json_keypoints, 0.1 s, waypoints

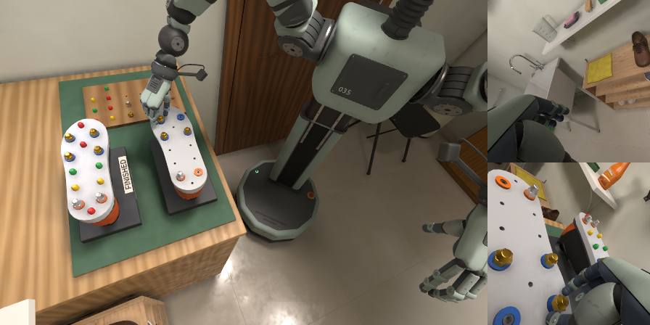R 380 -475 192, 0 0 -100, 99 -14 -1, 15, tips 12 20 104, 12 59 105, 6 37 62, -8 34 55. L 546 136 379, 0 0 -100, -100 0 0, 81, tips 13 10 103, 18 -89 104, 3 -89 105, -11 -90 102. Base. Camera 750 -158 737, -53 -8 -84, -38 91 15
{"right": {"points": [380.7, -475.1, 311.7, 363.0, -472.4, 191.8, 397.2, -477.3, 191.6], "thumb": [12.1, 20.5, 104.3], "index": [12.2, 58.5, 105.0], "middle": [5.7, 36.7, 62.2], "ring": [-8.2, 33.6, 55.1]}, "left": {"points": [546.7, 136.1, 498.9, 496.0, 136.1, 379.1, 596.6, 136.1, 378.8], "thumb": [12.6, 10.3, 103.3], "index": [17.8, -89.0, 104.3], "middle": [3.3, -89.5, 105.3], "ring": [-10.6, -90.1, 102.1]}, "base": [0.0, 0.0, 0.000]}

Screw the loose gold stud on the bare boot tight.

{"right": {"points": [379.5, -476.9, 311.5, 362.5, -478.7, 191.4, 397.0, -474.3, 191.5], "thumb": [12.3, 20.6, 104.3], "index": [12.0, 58.7, 104.9], "middle": [5.6, 36.6, 61.1], "ring": [-8.3, 33.9, 53.6]}, "left": {"points": [545.9, 135.9, 499.3, 495.5, 135.9, 379.4, 596.1, 135.9, 379.3]}, "base": [-0.2, -0.4, 0.000]}
